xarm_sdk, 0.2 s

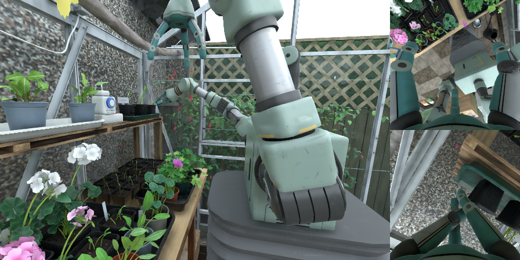R 633 -615 1299, 84 -18 -51, 17 98 -8, 26, tips 0 33 130, 8 9 154, -15 8 155. L 312 18 1438, 0 -1 -100, 0 -100 1, 142, tips 0 82 147, 71 -41 147, -71 -41 147. Camera 164 538 1315, 19 -97 -16, -98 -19 2
right.set_servo_cartesian([633.1, -615.3, 1299.3, -171.3, 59.2, 178.0])
right.set_gripper_position(155)
right.move_thumb(0.0, 33.4, 130.3)
right.move_index(7.9, 9.1, 154.4)
right.move_middle(-15.4, 8.1, 155.3)
left.set_servo_cartesian([312.0, 18.3, 1437.7, 179.6, -0.1, 0.1])
left.set_gripper_position(850)
left.move_thumb(0.0, 82.0, 146.6)
left.move_index(71.1, -41.0, 146.5)
left.move_middle(-71.1, -41.0, 146.5)

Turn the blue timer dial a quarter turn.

right.set_servo_cartesian([657.3, -622.9, 1274.4, -170.1, 62.4, 179.0])
right.set_gripper_position(156)
right.move_thumb(0.0, 32.7, 130.4)
right.move_index(13.0, 12.5, 155.1)
right.move_middle(-15.2, 8.2, 155.3)
left.set_servo_cartesian([311.8, 18.6, 1437.6, 179.7, -0.1, 0.1])
